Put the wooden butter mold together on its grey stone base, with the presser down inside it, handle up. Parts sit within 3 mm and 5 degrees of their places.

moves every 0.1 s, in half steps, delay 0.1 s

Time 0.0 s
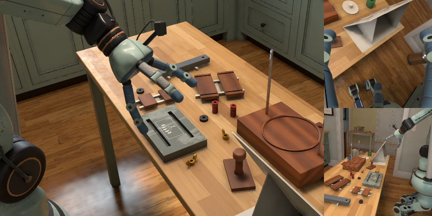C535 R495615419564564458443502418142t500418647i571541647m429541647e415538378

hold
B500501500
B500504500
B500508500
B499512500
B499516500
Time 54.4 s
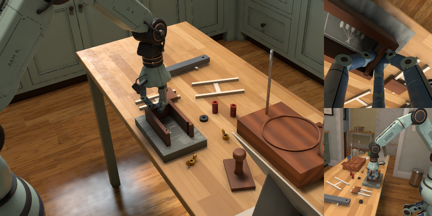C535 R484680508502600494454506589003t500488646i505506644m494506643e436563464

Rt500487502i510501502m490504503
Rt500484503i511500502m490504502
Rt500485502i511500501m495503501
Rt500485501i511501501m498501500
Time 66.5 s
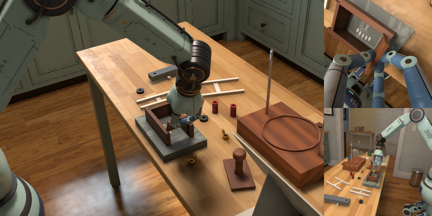C535 R500670476485592535540538417003t500487645i506505644m495506644e444559439

R494500506473500487500
R495502509473500487500
R494504513473500487500
R496506513474500488500
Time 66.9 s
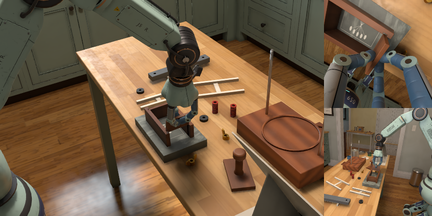C535 R498671478494598517542518411003t500487645i506505644m495505644e439556443

R497506510480500490500
R498502506489500495500
hold
hold
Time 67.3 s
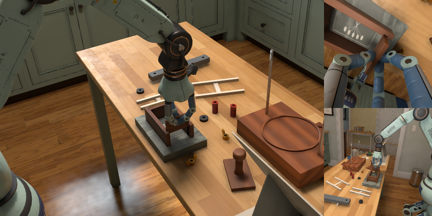C535 R498671479500600505543505410003t500487645i506505644m495506644e437555446

hold
R499502502498500499500
R499506502496502499500
R500512500
R501516498
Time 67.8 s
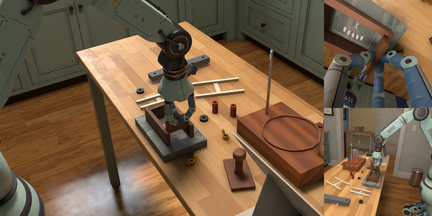C535 R498672479500600504542503409003t500487645i506505644m495506644e437556447

R501522498
R500526500
R500526500
R500522500
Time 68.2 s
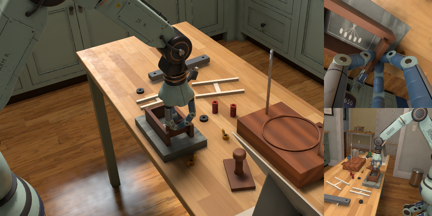C535 R498676479500600504542503409003t500487645i506505644m495506644e439557448

R500516500
R500512500
hold
R500502500
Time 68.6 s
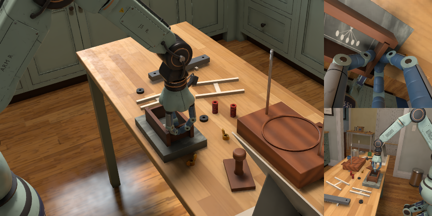C535 R498680479500600504542503409003t500487645i506505644m495506644e441559449

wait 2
R500500500t500510495i490493493m510493493
R499496497t500499500i499500500m501500500
Rt500498500i502501500m498501500
R500496500t500496500i503502500m497502500
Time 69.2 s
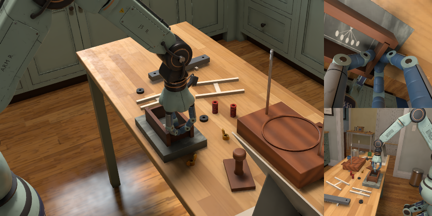C535 R498680479500600504542503409005t500486646i506506644m494506644e441559449

Ri503502500m497502500
hold
Ri505502501m495502501
Rt500499500i506502501m494502501
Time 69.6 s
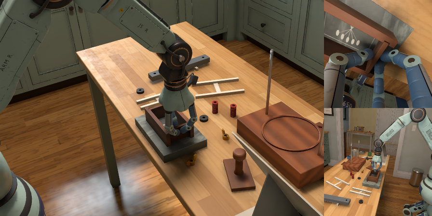C535 R498680479500600504542503409012t500482646i510508645m491508644e441559449

R500496500t500494501i509504502m490503502
R500480500t500482501i518509502m482509502
R503460499499498497500t500480501i519510501m480510501
R512440489492494491500
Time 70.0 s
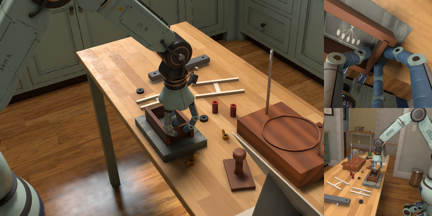C535 R498678479500600504542503409032t500475647i520512647m480512646e440558448

R525430479484490483500
R542448465470484474500
R557474453459478464500
R562492448453476462500i501500500
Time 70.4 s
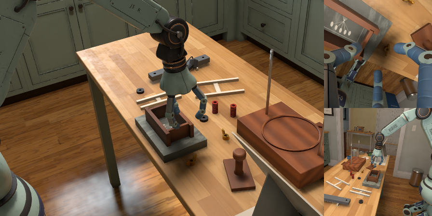C535 R504665474513599492548487413063t500460647i534520647m466520646e434553446

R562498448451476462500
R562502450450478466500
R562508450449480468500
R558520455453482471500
